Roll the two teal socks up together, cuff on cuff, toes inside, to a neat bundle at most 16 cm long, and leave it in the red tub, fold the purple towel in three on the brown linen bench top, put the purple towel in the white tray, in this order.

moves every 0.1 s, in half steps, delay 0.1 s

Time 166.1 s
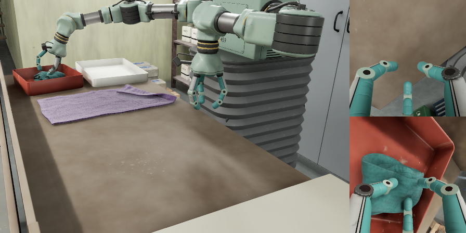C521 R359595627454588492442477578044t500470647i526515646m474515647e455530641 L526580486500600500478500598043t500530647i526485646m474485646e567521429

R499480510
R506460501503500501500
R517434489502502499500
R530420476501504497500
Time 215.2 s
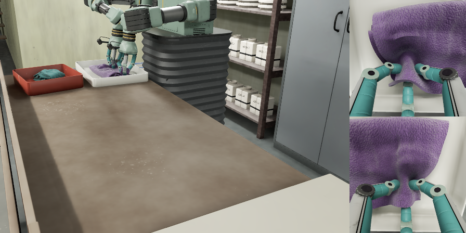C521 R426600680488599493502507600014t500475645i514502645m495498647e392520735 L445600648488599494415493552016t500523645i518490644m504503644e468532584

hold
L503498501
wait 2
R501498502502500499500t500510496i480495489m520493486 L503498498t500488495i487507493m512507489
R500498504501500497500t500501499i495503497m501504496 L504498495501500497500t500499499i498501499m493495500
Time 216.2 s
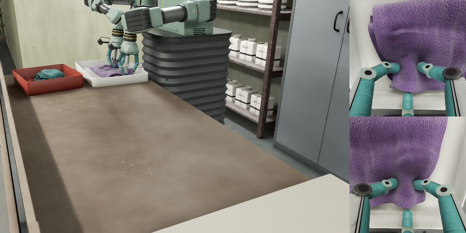C521 R427601682490599495502505600039t500467646i523513646m480511646e391520737 L447601647490599495415494552038t500532646i525485646m483490646e469533583

R499498506502500496500t500496501i504503500m495503500 L505498492502500496500i509495500m492495500
R499498506502500496500 L506498494502500496500i506497500
R497498507502500496500t500499500 L506498494502500496500
R499494506502500496500i499499500 L506496494502500496500t500496500i496502500m504503500
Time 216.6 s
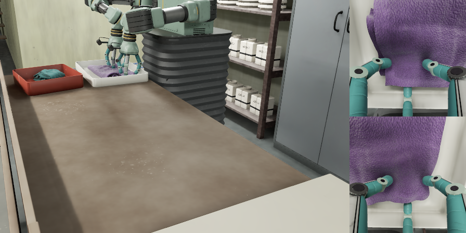C521 R426601683492600496502504600064t500459647i534520647m466520646e391520739 L447600646492600496414495552065t500540647i538479646m467481646e470533582

R500480504502500496500t500505499i495496499m505497499 L505480497501500494500t500491498i487507498m511507497
R502458503503500493500t500509498i490494497m510494497 L504458500503500493500t500485496i480511495m518510494
R498430501505500492500t500501500i501501500m499500500e505448516 L501428497505500492500t500488497i484509496m514508496
R494410499505500490500e508434521 L498408494506500491500t500508502i506496502m490494503
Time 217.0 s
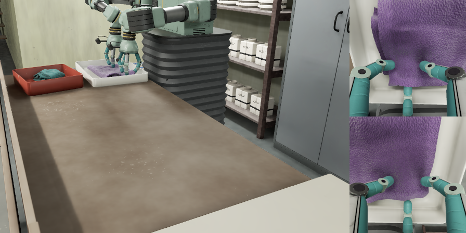C521 R426598684495600498502503600054t500463646i529517645m470517645e392518741 L448597645495600497414498552044t500531645i528484644m477487644e471531581

R483398496i506503502 L489398486
R475398494 L483398480502500496500
R472408494 L479408478e515440490
R474420493 L483420480e513452494
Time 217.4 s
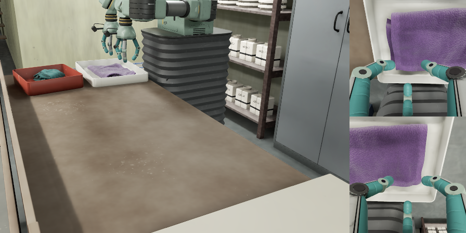C521 R423580684500600500502500600061t500461646i533519647m467519646e394505745 L446580643499600500414499552058t500538647i532482646m469482646e473520579

R478436495 L485438484
R483452496 L490452488
R492472498 L496472493
hold
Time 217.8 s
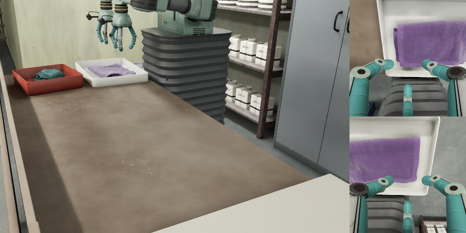C521 R418568683500600500502500600062t500461646i534519647m466519646e396498748 L443568640500600500414500551061t500539647i533481646m467481647e475511578

L502496499
hold
hold
hold
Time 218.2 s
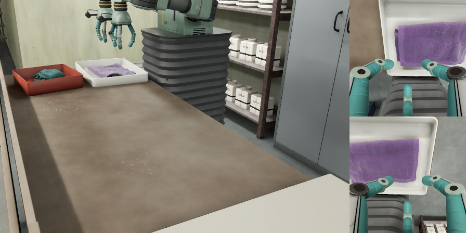C521 R418567682500600500502500600062t500461646i534519647m466519646e396497748 L443566639500600500414500552061t500539647i533481646m467481647e476510578

hold
hold
hold
hold
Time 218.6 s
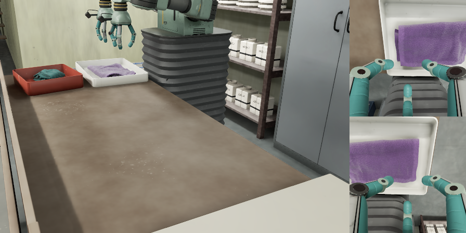C521 R418567682500600500502500600062t500461646i534519647m466519646e396497748 L443566639500600500414500552061t500539647i533481646m467481647e476510578

hold
hold
hold
hold
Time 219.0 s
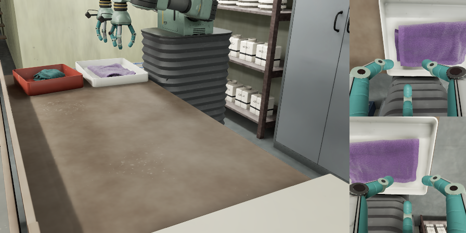C521 R418567682500600500502500600062t500461646i534519647m466519646e396497748 L443566639500600500414500552061t500539647i533481646m467481647e476510578

done
